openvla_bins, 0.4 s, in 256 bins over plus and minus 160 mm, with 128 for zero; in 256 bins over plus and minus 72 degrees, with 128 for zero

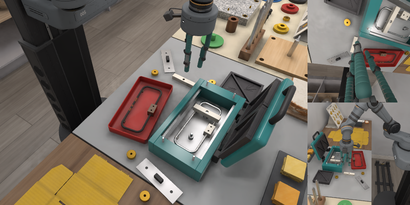R 127 -133 806, 0 65 76, 42 69 -59, 43. Base. Camera 647, 1 -64 -77

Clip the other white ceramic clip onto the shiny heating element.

121 141 174 128 128 128 86 128 128 128
